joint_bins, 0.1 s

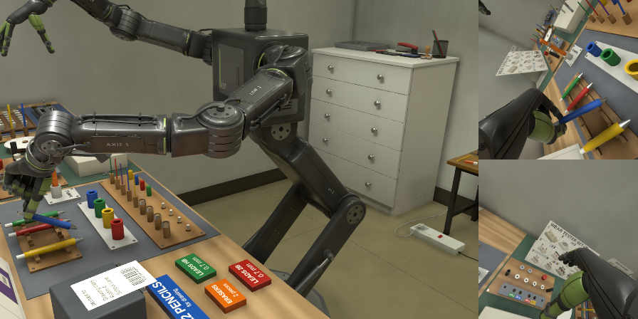R joints 106 37 -72 74 -107 90 -146, 606 -232 356, 0 0 -100, 100 0 0, 96, tips 15 -12 123, 21 106 124, 4 106 125, -13 107 122, -28 104 102. L joints 74 34 -67 56 100 -61 -78, 664 214 84, 37 4 -93, -14 99 -1, 1, tips 15 -34 124, 16 -56 126, 6 -44 70, -10 -40 62, -22 -39 57. Torso joints 378. Base. Camera 629 1128 505, -41 -84 -36, -90 44 0

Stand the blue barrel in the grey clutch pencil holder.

128 128 128 128 128 128 128 255 128 128 128 128 128 128 128 128 128 128 128 128 128 128 128 135 131 127 137 126 125 138 0 128 128 128 128 128 128 128 128 128 128 128 128 128 128 128 128 128 128 128
